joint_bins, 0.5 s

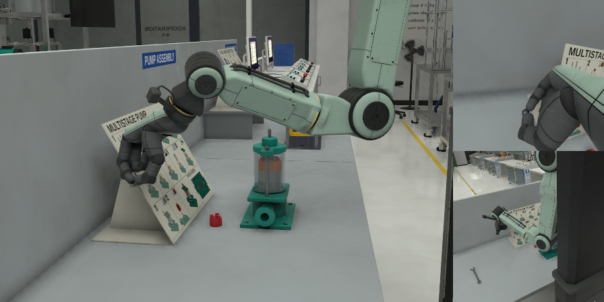R joints -26 3 109 -26 -81 65, 578 163 159, 16 22 -96, 80 -60 0, 0, tips 22 41 129, 24 67 131, 8 53 81, -13 50 72. Torso joints 828. Base. Camera 207 1215 448, 17 -97 -20, -99 -17 -1

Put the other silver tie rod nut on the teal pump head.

129 129 126 129 129 128 1 128 128 128 128 128 128 128 128 128 128 128 128 128 35 128 127
